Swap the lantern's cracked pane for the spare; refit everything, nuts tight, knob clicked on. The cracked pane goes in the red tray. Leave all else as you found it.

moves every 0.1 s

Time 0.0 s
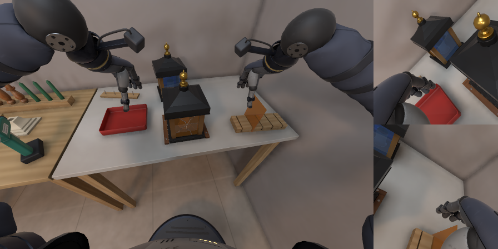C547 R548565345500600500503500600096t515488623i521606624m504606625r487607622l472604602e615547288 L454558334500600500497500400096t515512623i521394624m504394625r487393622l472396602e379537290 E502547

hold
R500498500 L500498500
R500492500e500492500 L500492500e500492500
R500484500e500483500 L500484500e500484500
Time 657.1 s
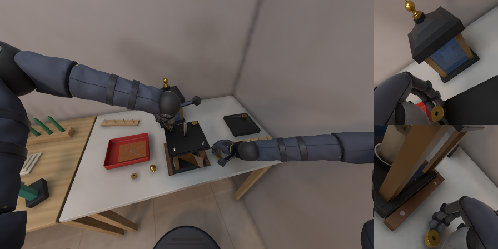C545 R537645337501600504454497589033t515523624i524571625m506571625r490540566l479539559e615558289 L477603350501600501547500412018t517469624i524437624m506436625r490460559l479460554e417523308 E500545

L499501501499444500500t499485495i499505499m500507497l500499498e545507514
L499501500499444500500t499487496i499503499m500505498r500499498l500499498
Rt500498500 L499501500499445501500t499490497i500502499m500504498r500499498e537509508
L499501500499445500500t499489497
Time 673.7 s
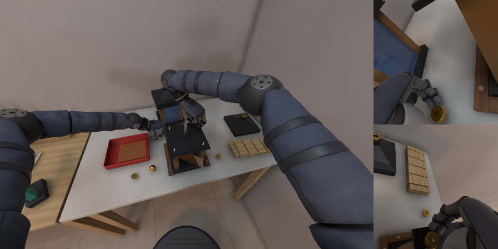C545 R506604357500600500588500452025t515526624i523567625m506566625r490540566l479539559e540542315 L457645371500600502437501422034t515478624i523429626m506429625r490460566l478461560e393556302 E500545

R499499500501522499500t500499500i500496500m500497500 Lt500501500
R500499500500506500500t501510498i500497499m500496499r500500499
Rt503528490i499488496m500488495r500500497l500500498
Rt506543479i497480492m499481490l501500497
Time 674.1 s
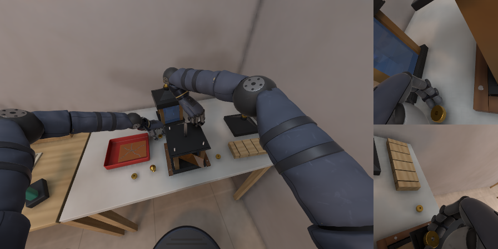C545 R506604357500600500582500442018t515530624i523563624m506562624r490540564l478539558e536542315 L457645371500600502437502422034t515478624i523429626m506429625r490460566l478461560e393556302 E500545

R501500500500490500500t507545476i497479492m499481490r500500497
R502500499500470500500i497478491m499480490r500500497l501501497e518498503
R502500499500453500500t505540479i498479492m500482491e531501504
R502500501501447500500t502535483i498483494m500486493r500500497l500500498e530487501 Lt499502501
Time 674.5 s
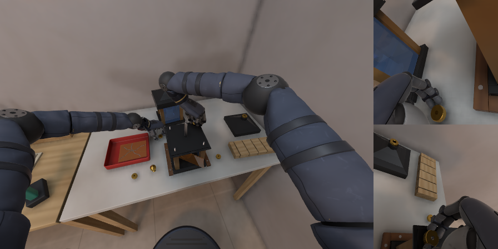C545 R506604357500600500597500476016t517531624i524563624m506560624r490540561l479540555e543542316 L457645371501600502437502422034t515477624i523429626m506429625r490460566l478461560e393556303 E500545

R502500501501446500500t500528489i498487496m499489496r500500497l500500498
R501500501500446500500t500521493i498492498m499493498l500500498e532476496
R501500501499446500500t500513497i498495499m499496499r500501497l500501498
R501501501500446500500t500509498i498497499m500497499l500501498
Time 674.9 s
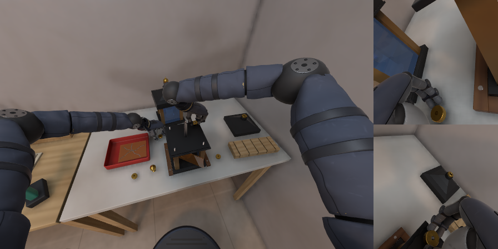C545 R506604358500600500580500560018t515530624i524564625m506562625r490541557l479540552e556533315 L457645371500600502437502422034t515478625i523429626m506429625r490460566l478461560e393557303 E500545

R501501501500447500500t500506498i499498499m500498499
R500501500500447500500t499505499i500499500m500499500r499502499l500501499
R500501500500447500500t499506498i500497499r499502500l500501500
R500501500500447500500t499512497i499494499m500496499r500501501l500500501e547503487
